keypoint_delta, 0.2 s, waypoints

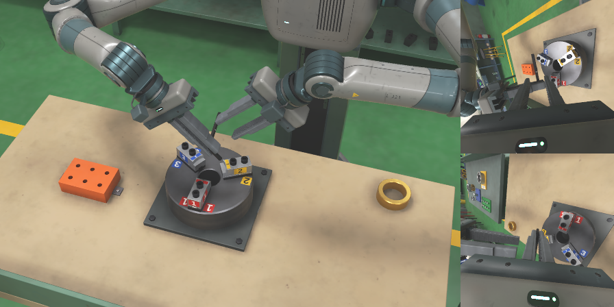R -47 912 834, 62 77 -13, -76 64 16, 8. L -7 867 854, -66 72 21, 69 69 -22, 38. Base. Camera 1137, -1 75 67, 100 1 0

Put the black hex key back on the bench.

R488501502504489481519482480 L498501501500500499495493500 B500500500
